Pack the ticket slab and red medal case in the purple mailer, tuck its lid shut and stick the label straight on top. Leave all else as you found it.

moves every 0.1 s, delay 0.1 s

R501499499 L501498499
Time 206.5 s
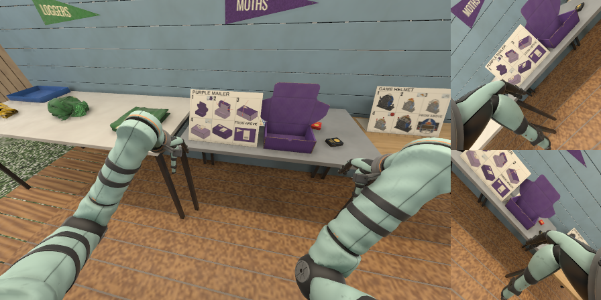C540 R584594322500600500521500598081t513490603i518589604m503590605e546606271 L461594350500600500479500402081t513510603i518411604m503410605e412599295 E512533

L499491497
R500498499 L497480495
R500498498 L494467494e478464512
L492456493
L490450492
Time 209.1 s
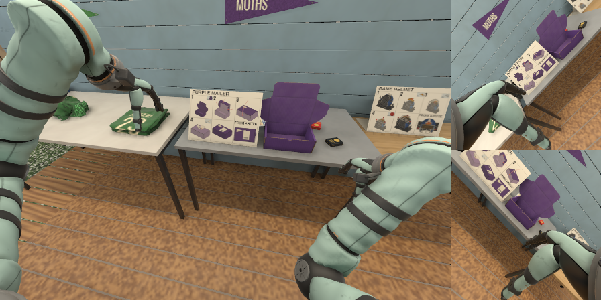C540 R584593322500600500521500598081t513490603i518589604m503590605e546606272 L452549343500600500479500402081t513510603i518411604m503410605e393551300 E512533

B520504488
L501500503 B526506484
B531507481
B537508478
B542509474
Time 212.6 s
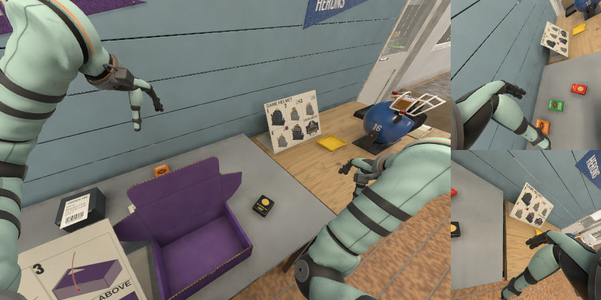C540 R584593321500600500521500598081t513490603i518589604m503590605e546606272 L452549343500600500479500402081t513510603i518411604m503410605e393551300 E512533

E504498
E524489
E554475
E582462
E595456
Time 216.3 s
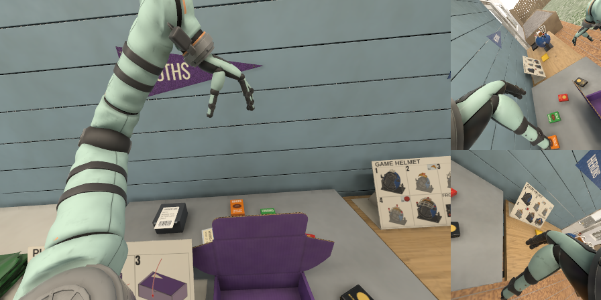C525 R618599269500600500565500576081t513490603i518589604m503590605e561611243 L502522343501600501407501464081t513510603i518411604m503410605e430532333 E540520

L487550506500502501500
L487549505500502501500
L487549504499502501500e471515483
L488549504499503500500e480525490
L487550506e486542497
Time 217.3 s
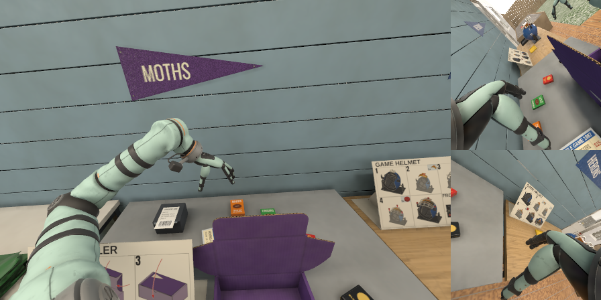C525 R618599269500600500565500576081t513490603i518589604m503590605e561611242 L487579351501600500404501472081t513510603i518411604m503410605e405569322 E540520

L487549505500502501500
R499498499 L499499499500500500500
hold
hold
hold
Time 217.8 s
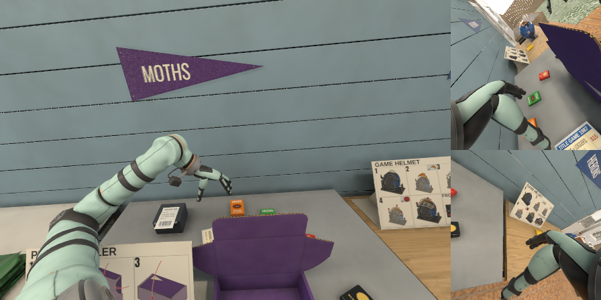C525 R618599269500600500565500576081t513490603i518589604m503590605e561611243 L485587352500600500404500473081t513510603i518411604m503410605e404576320 E540520

L499499499
hold
Le497494499
hold
Le498490500
hold
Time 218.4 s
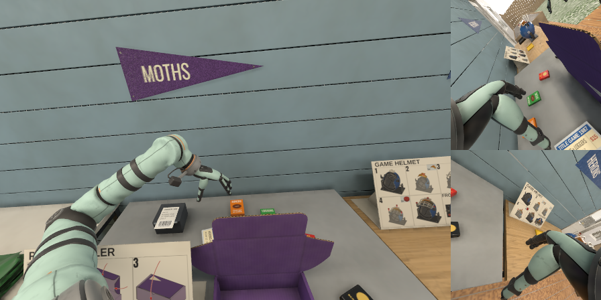C525 R618599269500600500565500576081t513490603i518589604m503590605e561611243 L485587352501600500404501473081t513510603i518411604m503410605e403575319 E540520

hold
L501498498
hold
hold
L502500498500501500500
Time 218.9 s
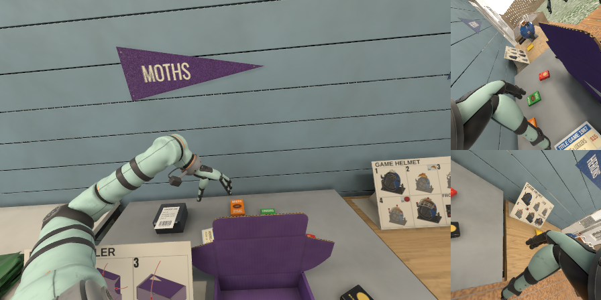C525 R618599269500600500565500576081t513490603i518589604m503590605e561611243 L485587352501600500404501473081t513510603i518411604m503410605e402573319 E540520

L506503496499504500500
L512506492498507500500e504494505
L517510489497509500500e505489507
L520514488496511500500e508489509
L521517487495512499500e510489510
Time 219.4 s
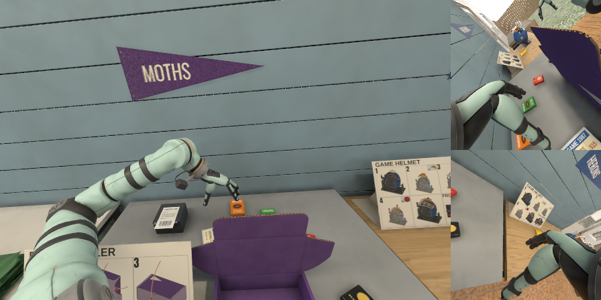C525 R618599269500600500565500576081t513490603i518589604m503590605e561611243 L491592349500600496401499485081t513510603i518411604m503410605e404570321 E540520

L519520487495512499500e509486509
L516524488495510499500e507482508
L511525491495508498500e508480507
L505526496496506498500e506480505
L498526501498502498500e505478502
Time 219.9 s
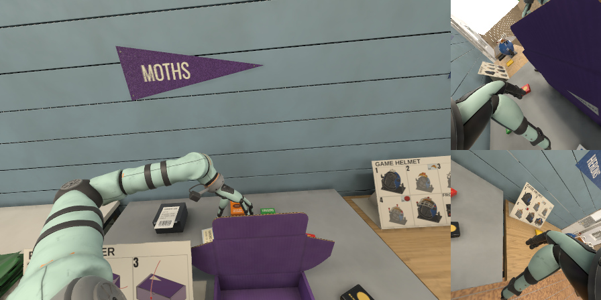C525 R618598269500600500565500576081t513490603i518589604m503590605e561611243 L500605343499599487400500504081t513510603i518411604m503410605e409561326 E540520

L492527506500498499500e502477500
L485525512502496499500e500478498
L478523516503493499500e498483496
L473520518504491500500e496484494
L470518519505491501500e498485495
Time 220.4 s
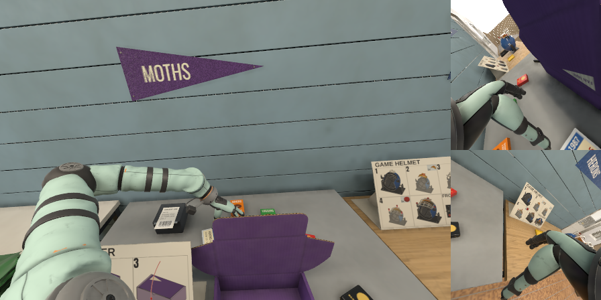C525 R618599269500600500565500576081t513490603i518589604m503590605e561611243 L492620350502599488400502497081t513510603i518411604m503410605e410549325 E540520

L470515518506491502500e495487493
L471512516506491502500e495490493
L474509512505493502500e495494494
L480505508504495502500e497495496
L487503504503496501500
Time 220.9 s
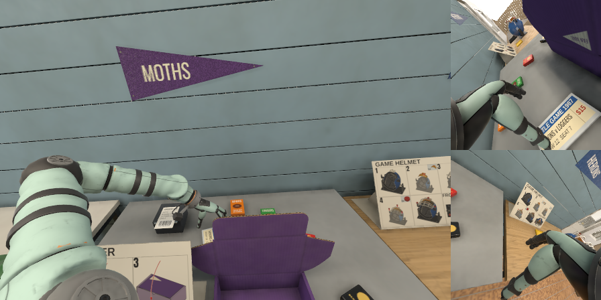C525 R618599269500600500565500576081t513490603i518589604m503590605e561611243 L477628360501600498402500482081t513510603i518411604m503410605e407543321 E540520

L495501501
hold
L500498499
hold
hold
L500504497
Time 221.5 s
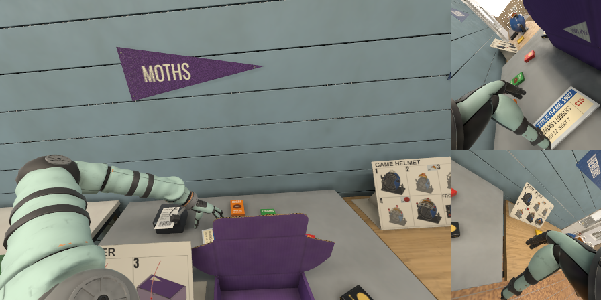C525 R618599269500600500565500576081t513490603i518589604m503590605e561611242 L475629361500600500402500479081t513510603i518411604m503410605e406542321 E540520

L501512494
L502520492
L502525491
L501524492500500501500
L501519493
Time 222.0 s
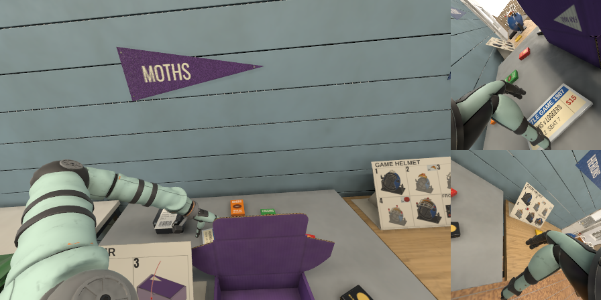C525 R618599269500600500565500576081t513490603i518589604m503590605e561611242 L475639358500600500402500479081t513510603i518411604m503410605e408546323 E540520

L501510495
L500502497
hold
hold
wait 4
L501498499
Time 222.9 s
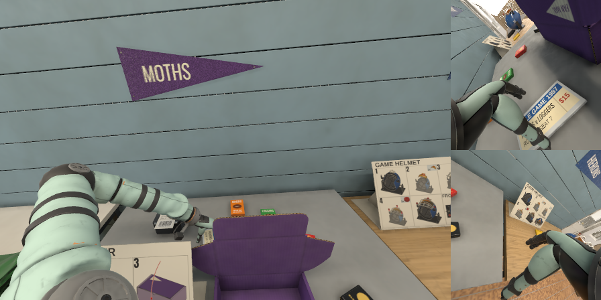C525 R618599269500600500565500576081t513490603i518589604m503590605e561611242 L476644357499600500402499479081t513510603i518411604m503410605e409549325 E540520

hold
L500498499
hold
L500501499
L500511498501500500500
L500519498t500497501i500503501m500504500
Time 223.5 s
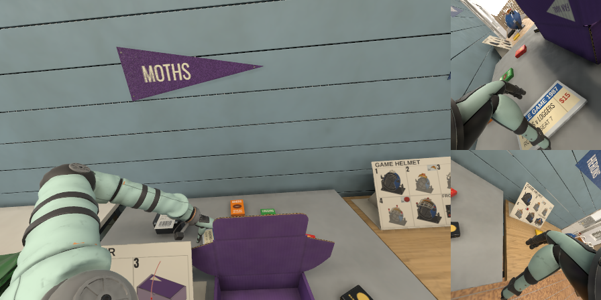C525 R618599269500600500565500576081t513490603i518589604m503590605e561611243 L476644357500600500402499479081t513510603i518411604m503410605e409549325 E540520

L500521498t500491501i500509501m500509500
L499517499t500488501i500511501m500512500
L499508499t500490500i500509500m500507500
Lt500494500i500502500m500501500
L499500498500500500500t500488501i500506501m500503500
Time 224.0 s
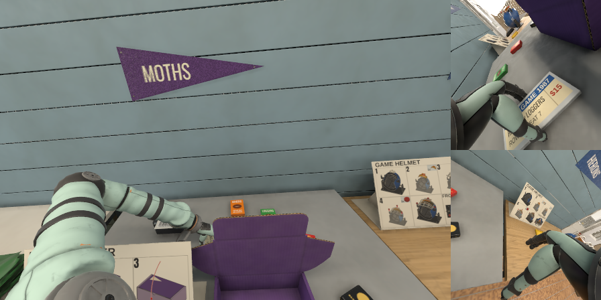C525 R618599269500600500565500576081t513490603i518589604m503590605e561611243 L476653357500600500402500479068t513501604i518421605m504420605e410556327 E540520

Lt501481501i500512502m500506501
hold
Lt501481499i499515500m500509500
L500498499t501481499
L499489499
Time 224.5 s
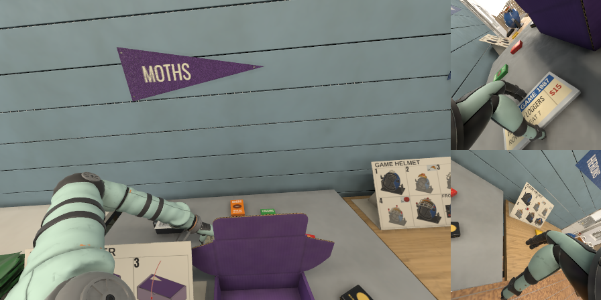C525 R618599269500600500565500576081t513490603i518589604m503590605e561612243 L476653357500600500402500479065t513498605i518421606m503420605e410557327 E540520

L500477499
L501467498500498500500
L501459498500497500500
L502452498500496500500
L503447499500495500500
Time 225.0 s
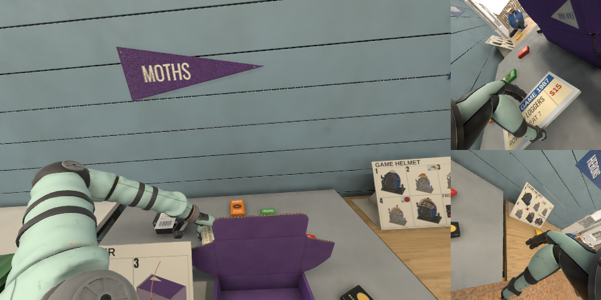C525 R618599269500600500565500576081t513490603i518589604m503590605e561611242 L476638357500600501403500476065t513499605i517422606m503422605e408547323 E540520

L502446499500495500500
L502446498500495500500
L502446498499494500500e490484480
L502446499499494500500
L503445499500495500500
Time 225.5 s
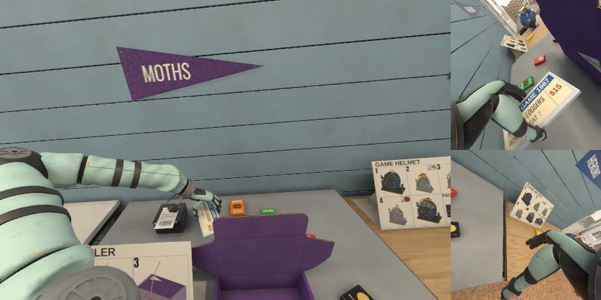C525 R618599269500600500565500576081t513490603i518589604m503590605e561611243 L477608357500600501406500466065t513499605i517422606m503422605e402533312 E540520

L503445499500495500500
L502445498500495500500
L503446498500494500500
L507447495500493499500
L512451489499491499500
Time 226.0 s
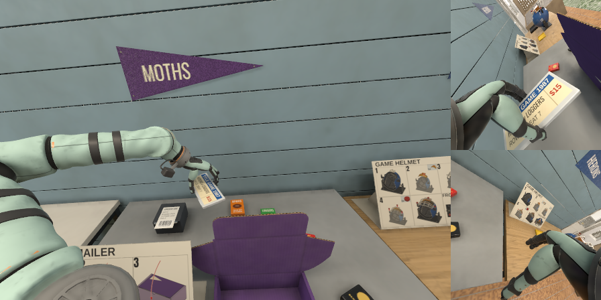C525 R618598269500600500565500576081t513490603i518589604m503590605e561611243 L478578356500600501411500455065t513499605i517422606m503422605e399527304 E540520

L522460480499487500500e504501509
L531471473500483500500e509505519
L535483468500482500500
L534491468499483500500
L528494474500486499500
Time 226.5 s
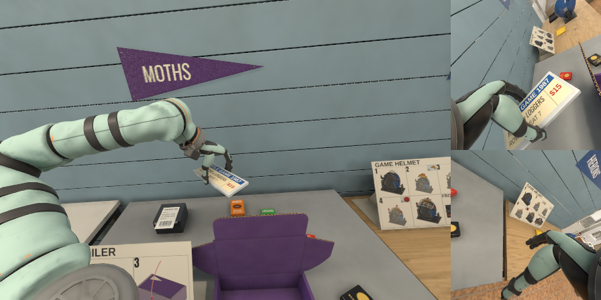C525 R618599269500600500565500576081t513490603i518589604m503590605e561612243 L493563344499600500426499432065t513499605i517422606m503422605e403529310 E540520

L520495482500490499500
L510496490
hold
hold
hold
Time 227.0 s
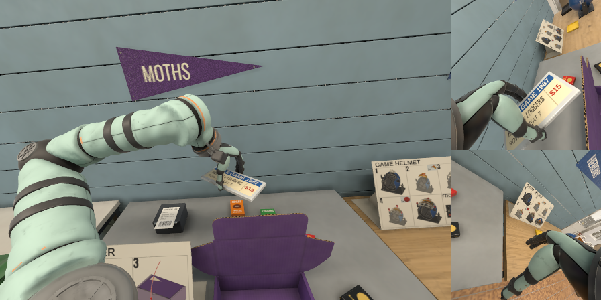C525 R618599269500600500565500576081t513490603i518589604m503590605e561611243 L500562337500600500435500424065t513499605i517422606m503422605e411533322 E540520

hold
hold
L500499498
L500499498t500479500m501506500
hold
hold
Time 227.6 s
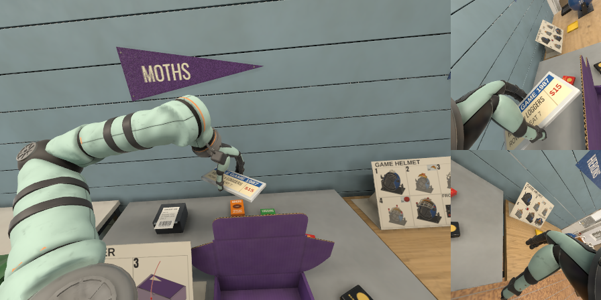C525 R618599269500600500565500576081t513490603i518589604m503590605e561611243 L500562337500600500435500424065t513499605i517422606m503422605e411533322 E540520

B500499501
B501493507
B503484518
B505474529
B507464538
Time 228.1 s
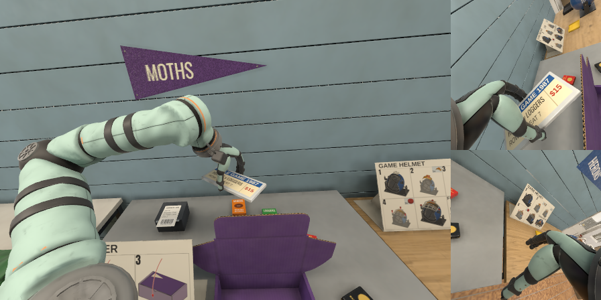C526 R619598269500600499565500576081t513490603i518589604m503590605e563611242 L500562337500600500435500424065t512499605i517422606m504421605e413533321 E540520

B509456547
B511449555
B512444562
B513440567
B514437569
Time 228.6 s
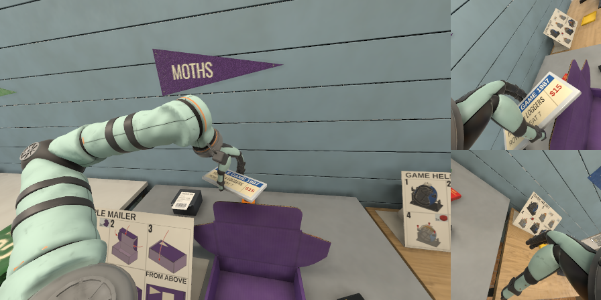C525 R619599269500600500565500576081t513490603i518589604m503590605e562612243 L500562337500600500435500424065t512499605i517422606m504421605e412534323 E540520

B515436570
B515436570
B514439566
Lt502479499i500513500 B513442563
B511447557
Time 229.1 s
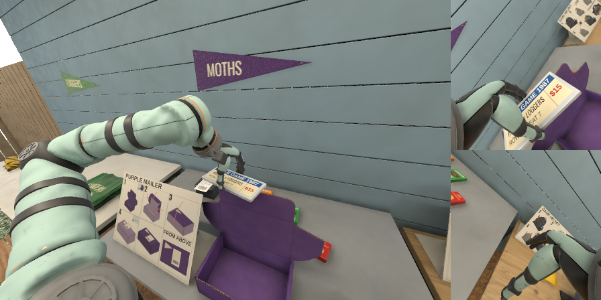C525 R618599270500600500565500576081t513490603i518589604m503590605e561612243 L500562338500600500435500424065t512499605i517422606m504421605e411534323 E540520

B509454550
B508462541
B506471531
B503481521
B502491511
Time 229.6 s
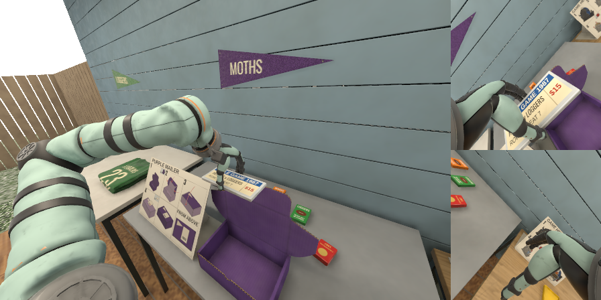C525 R618599269500600500565500576081t513490603i518589604m503590605e560611244 L499562338500600500435500424065t513499605i518422605m504421605e410533323 E540520

hold
hold
hold
hold
hold
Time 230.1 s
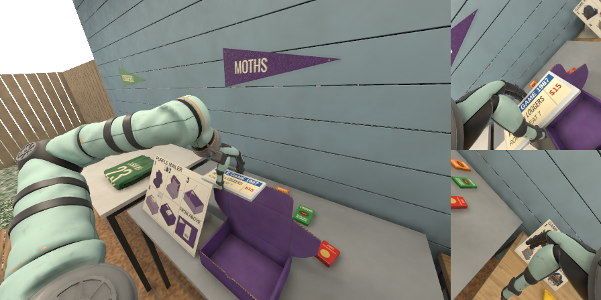C525 R618599269500600500565500576081t513490603i518589604m503590605e562611242 L500562337500600500435500424065t513499605i518422605m504421605e412533321 E540520

E496501
E481507
E454516
E423527
E393538
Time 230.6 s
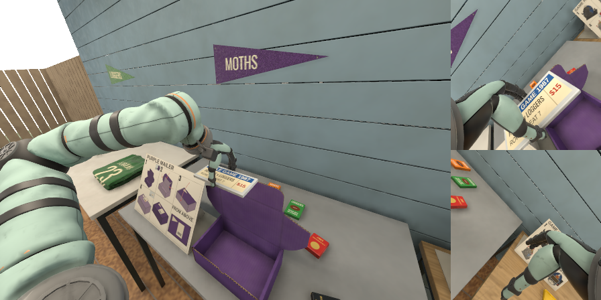C527 R615598278500600500559500581081t513490603i518589604m503590605e560611247 L491561337500600500441500419065t513499605i518422605m504421605e404533315 E536522

E369547
E354552
E349554
E354552
E369546
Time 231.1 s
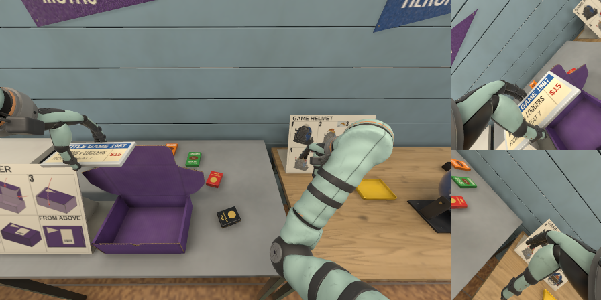C543 R556592341500600500494500600081t513490603i518589604m503590605e533605283 L423555308500600500506500400065t513499605i518422605m504421605e371527235 E496536

E393538
E425527
E458515
Lt502480500m499507500
hold
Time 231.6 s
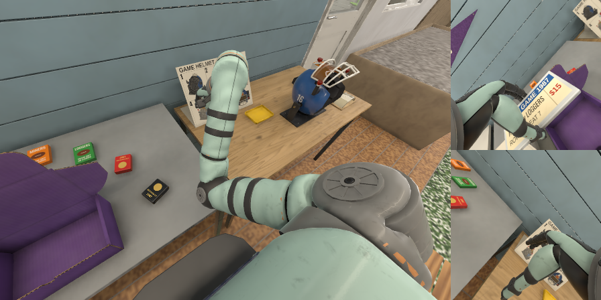C553 R489589356500600500442500582081t513490603i518589604m503590605e500602294 L393552258500600500557500418065t513499605i518422605m504421605e386524169 E464547

hold
hold
hold
hold
E504499
E523494
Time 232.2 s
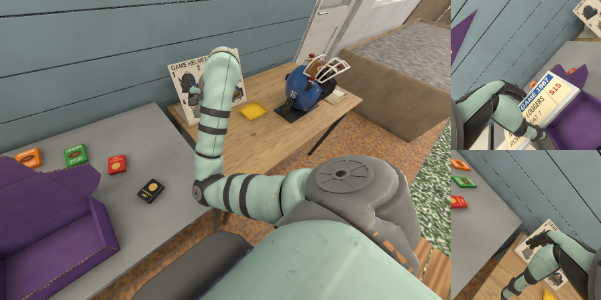C553 R486589356500600500441500581081t513490603i518589604m503590605e499602294 L393552256500600500559500419065t514499605i518422605m503422605e388524166 E463547

E554485
E587476
E613469
Lt500479499m501506499 E623467
E617468
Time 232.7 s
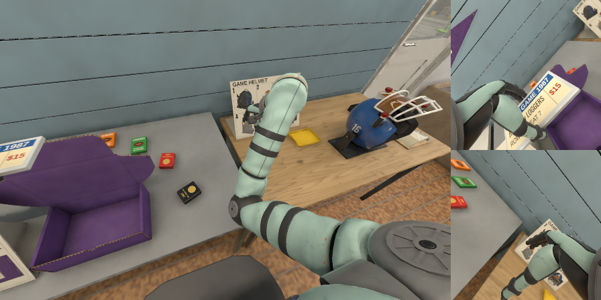C548 R535591350500600500476500597081t513490603i518589604m503590605e523603289 L411554294500600500524500403065t514499605i518422605m503422605e372525213 E486541

E594475
E559484
hold
hold
hold
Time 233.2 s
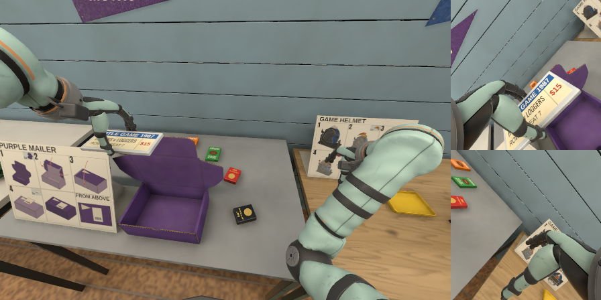C542 R579593326500600500515500599081t513490603i518589604m503590605e544605274 L442556323500600500484500401065t513499605i518422605m504421605e375527263 E509535

hold
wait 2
R492502504501495499500t500502501i500498501m500498500e506506496 L502503498499500500500
R482506510501490499500t500504501i500497501e514512491 L503509498
R475509514501487498500t500513503i500492502m500495500e525516488 L504515498498500501500
R469511517502483498500t500501500i500499500m500499500e537516487 L504519498496500501500
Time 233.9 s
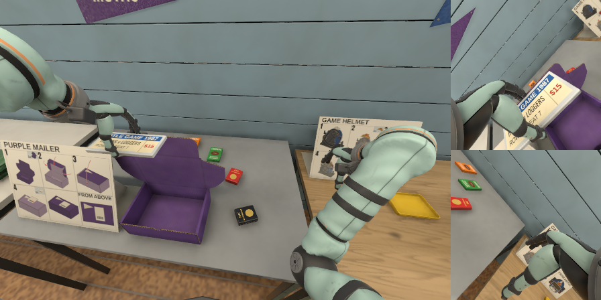C542 R576594328502600500509499600081t513492604i518587605m503588605e547608272 L444558323500600499484499401065t513499605i518422605m504421605e375528264 E509535

R466513519502481498500t500497499e545513489 L505523499496499501500
R465514519502481498500m500501500e547505494 L506525499496499501500
R465514519502481499500e545498498 L506526498496500500500
R465513518502481499500t500499500i500501500e539491503 L505527497496500500500
R465513518502481499500e531487507 L505527497496499501500
